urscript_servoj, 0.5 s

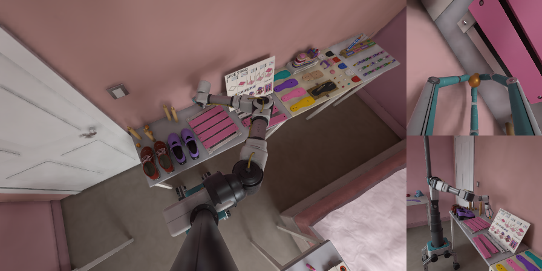R joints 71 50 -93 93 63 -62 -70, 671 -307 64, 28 0 -96, -48 86 -14, 25, tips 0 -19 198, 17 10 199, -16 9 199. Torso joints 408. Base. Camera 39 -34 1147, 32 -16 -93, -44 -90 0
servoj([1.2459, 0.8787, -1.6293, 1.6264, 1.0946, -1.0816, -1.2147])
rq_move(219)
set_thumb([0.000, -0.019, 0.198])
set_index([0.017, 0.010, 0.199])
set_middle([-0.016, 0.009, 0.199])
set_torso([0.408])
set_base([0.000, 0.000, 0.0000])

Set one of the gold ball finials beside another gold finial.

servoj([1.2575, 0.8539, -1.6193, 1.9529, 0.9867, -1.2754, -0.8980])
rq_move(243)
set_thumb([0.000, -0.007, 0.195])
set_index([0.001, 0.001, 0.193])
set_middle([0.000, 0.000, 0.193])
set_base([0.000, 0.000, -0.0001])
